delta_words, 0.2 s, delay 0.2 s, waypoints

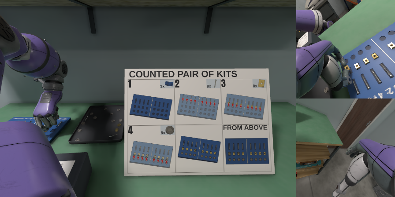R 424 130 -230, 12 98 12, 69 -18 70, 96, tips 15 -12 123, 21 106 124, 4 106 125, -13 107 122. L -368 336 432, 0 100 8, 1 -8 100, 3, tips 18 -33 106, 19 -59 108, 7 -44 65, -11 -42 58. Base. Head 45 27. Camera 369, 0 45 89, 100 0 0

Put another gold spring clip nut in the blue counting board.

R right 0t500500500i500500500m500500500r500500500 L right 3 down 17 near 2 tipaway 0 close 3t500497499i500503498m500500500r500500500 B499500500 E499500
